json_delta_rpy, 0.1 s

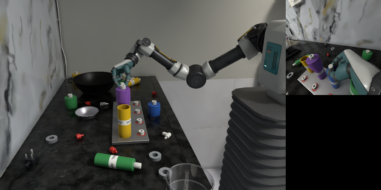R 637 -193 153, -7 73 -68, 98 17 8, 7, tips 20 31 124, 17 62 125, 7 45 63, -10 43 56, -22 41 51. Base. Camera 653 802 503, -10 -92 -37, -99 11 0

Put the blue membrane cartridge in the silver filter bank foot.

{"arm": {"position": {"x": -0.9, "y": -6.6, "z": 7.1}, "rotation": {"roll": 0.1, "pitch": 0.2, "yaw": -0.5}, "grip": 0.20, "thumb": {"thumb_x": -2.1, "thumb_y": -0.7, "thumb_z": -0.1}, "index": {"index_x": 0.1, "index_y": 1.1, "index_z": -0.2}, "middle": {"middle_x": 0.0, "middle_y": 0.0, "middle_z": 4.0}, "ring": {"ring_x": 0.0, "ring_y": -2.0, "ring_z": 1.0}, "little": {"little_x": -0.6, "little_y": -0.5, "little_z": 2.7}}}
